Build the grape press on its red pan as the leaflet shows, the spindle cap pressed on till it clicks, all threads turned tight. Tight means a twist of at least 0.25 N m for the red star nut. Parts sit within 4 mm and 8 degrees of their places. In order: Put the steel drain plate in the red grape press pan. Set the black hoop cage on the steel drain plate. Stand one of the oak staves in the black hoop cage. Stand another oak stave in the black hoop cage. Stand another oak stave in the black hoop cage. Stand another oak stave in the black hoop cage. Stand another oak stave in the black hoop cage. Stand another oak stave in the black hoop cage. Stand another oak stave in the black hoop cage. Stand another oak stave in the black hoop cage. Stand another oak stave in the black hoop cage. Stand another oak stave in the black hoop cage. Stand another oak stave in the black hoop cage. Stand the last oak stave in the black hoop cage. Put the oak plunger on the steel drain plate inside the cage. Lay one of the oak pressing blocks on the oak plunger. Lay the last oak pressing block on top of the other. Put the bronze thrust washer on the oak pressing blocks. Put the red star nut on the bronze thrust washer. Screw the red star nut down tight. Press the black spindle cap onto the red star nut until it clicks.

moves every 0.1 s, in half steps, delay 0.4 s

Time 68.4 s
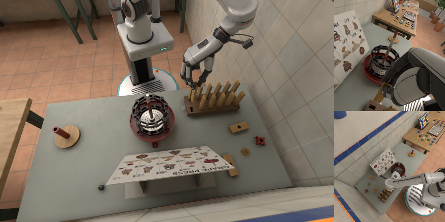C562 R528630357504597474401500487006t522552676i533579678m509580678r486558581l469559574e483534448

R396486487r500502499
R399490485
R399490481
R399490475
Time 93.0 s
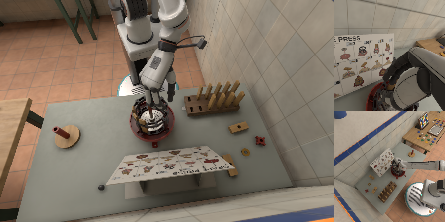C562 R503633335517596479428498431025t521543676i534589678m509590678r486557593l469555585e468529454

R575542576502532500500
R570542577502532498500
R566540579502530498500
R566540581504530498500
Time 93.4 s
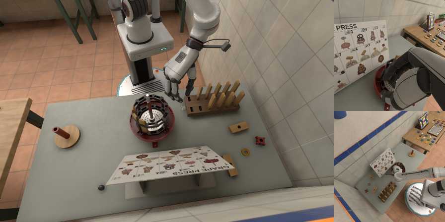C562 R521642349512596475413498451025t521543676i534589678m509590678r486557593l469555585e479532450

R559536573504528500500
R545530558502522500500
R528520537502514498500
R511512517
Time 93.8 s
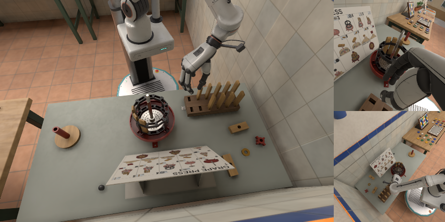C562 R536649366506596473404498473025t521543676i534589678m509590678r486557593l469555585e492538448

hold
hold
R498502500500500500500
hold
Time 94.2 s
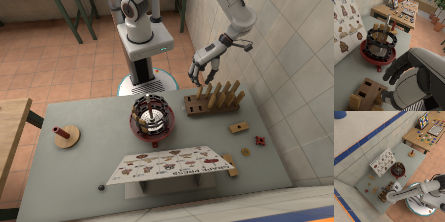C562 R545654377502596473401499487025t521543676i534589678m509590678r486557593l469555585e499542447

hold
R496518500500500498500t500504500i500495500m500495500
R492534498502500498500
R492540500502500498500t500504500i500495500m500495500
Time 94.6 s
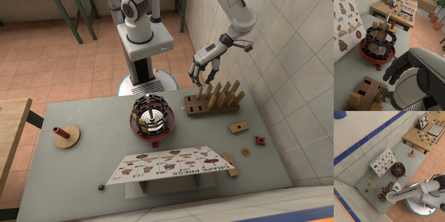C562 R545655377502596473401499487025t521543676i534589678m509590678r486557593l469555585e499542447

R496536500t500503500i500495500m500495500
R498522500t500503500i500495500m500495500
Rt500503500i500495500m500495500
Rt500504500i500495500m500495500
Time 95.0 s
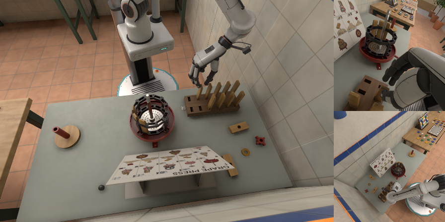C562 R544659376503597474401500487017t521547676i534585678m509585678r486557593l469555585e500543446

Rt501500500i499499500m500499500
Rt501510497i498496498m499496497r500500499l501500498
Rt502521493i498491496m499492495r500500496l501501496
R500498500t503527490i498487495m499488494r500500496
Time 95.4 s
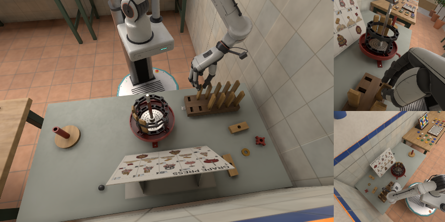C562 R544663376504597474401500487009t521549677i534579678m509580678r486557593l469555585e501544445

R500478500r500500496l501501496
R498452500i497487495m499488494r500500496l501501497
R496424498500498500500r500501496l501501497
R494408494500496500500r500501496l500501497
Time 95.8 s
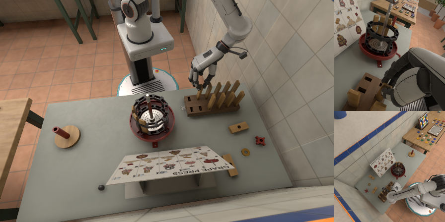C562 R544663376504597474401500487006t521551676i534578678m509579677r486557591l470556582e501543445

R483404485500488500500
R471410475500480500500r499501496l500501497
R458424464500472500500
R450440456500468502500r499501497l500501497
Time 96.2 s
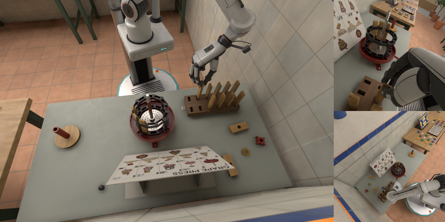C562 R544650376504597474401500486006t521551676i534578678m509579677r486558586l470557578e495539449

R448460454498466502500
R450472454498464500500t502525491r500502498
R448480454498464500500
R446484451498464500500
